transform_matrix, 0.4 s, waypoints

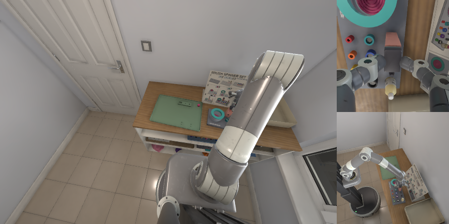R 604 -281 1012, 4 1 -100, 99 -16 4, 21, tips 0 -24 175, 30 100 175, 0 21 178, -30 95 177. Base. Camera 11 165 1724, 56 7 -83, 13 -99 0
matrix: 0.163 0.986 0.043 0.604 0.987 -0.163 0.006 -0.281 0.013 0.041 -0.999 1.012; gripper: 0.021; thumb: 0.000 -0.024 0.175; index: 0.030 0.100 0.175; middle: 0.000 0.021 0.178; ring: -0.030 0.095 0.177
base: 0.000 0.000 0.000

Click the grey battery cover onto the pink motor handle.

matrix: 0.163 0.986 0.044 0.604 0.987 -0.163 0.006 -0.281 0.013 0.042 -0.999 1.006; gripper: 0.007; thumb: 0.000 -0.001 0.165; index: 0.030 0.099 0.175; middle: 0.000 -0.015 0.160; ring: -0.030 0.094 0.177
